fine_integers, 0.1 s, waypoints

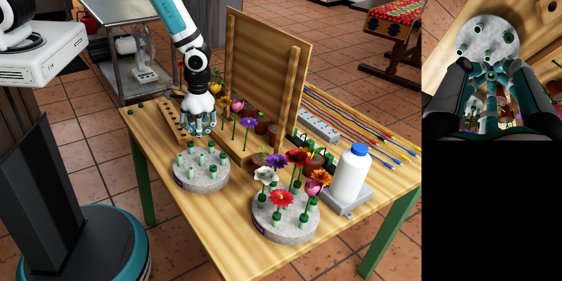R 567 -2 977, 0 1 -100, 89 46 0, 18, tips 0 -18 146, 17 -5 147, 10 13 146, -10 14 146, -16 -5 147. Base. Camera 669 -820 1578, -6 79 -61, 100 8 1
56722,-187,97706,-16252,-26805,-57,1815,0,-1767,14589,1662,-546,14655,1010,1347,14627,-984,1353,14591,-1629,-514,14659,0,0,0

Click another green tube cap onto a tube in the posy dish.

57763,-1478,97001,-16225,-26882,19,386,0,-884,14106,257,-206,13862,191,220,13860,-448,272,13985,-245,-33,13887,54,-42,2
